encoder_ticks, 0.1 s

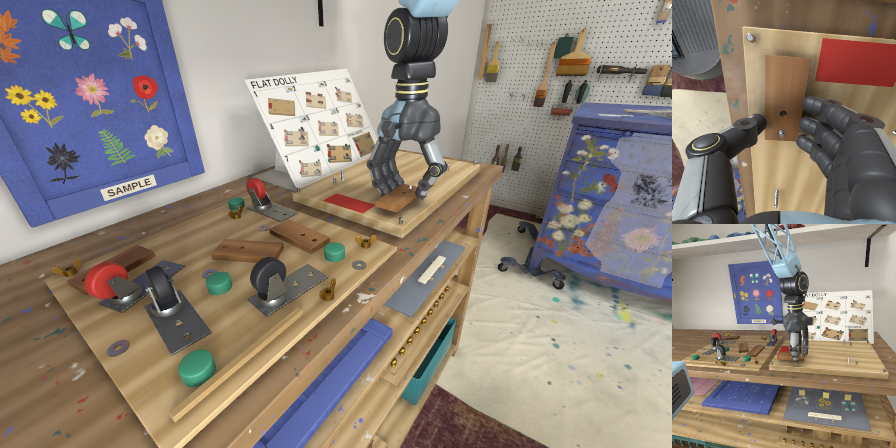R joints 35 34 -2 116 3 31 -29, 525 -322 61, -1 -1 -100, 98 -18 -1, 44, tips 0 -36 176, 30 32 177, 0 31 178, -30 30 178. Torso joints 497. Base. Camera 357 304 321, 42 -77 -48, -89 -46 -4
2448,2440,2025,3366,2082,2399,1720,44,0,-36,176,30,32,177,0,31,178,-30,30,178,497,0,0,2048

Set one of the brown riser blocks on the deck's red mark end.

2449,2446,2027,3367,2082,2392,1720,29,0,-13,169,30,20,175,0,18,175,-30,18,175,497,0,0,2048
